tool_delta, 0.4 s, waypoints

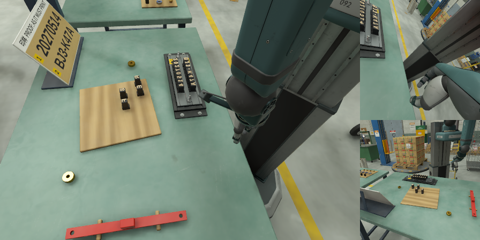R 181 442 285, -3 99 -14, 70 12 70, 15, tips 15 26 124, 15 68 125, 7 43 74. Base. Camera 555, 3 80 60, 100 -4 0

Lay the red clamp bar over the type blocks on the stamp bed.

R501499500500500500501t500500500i500499500m500500500 B610487366
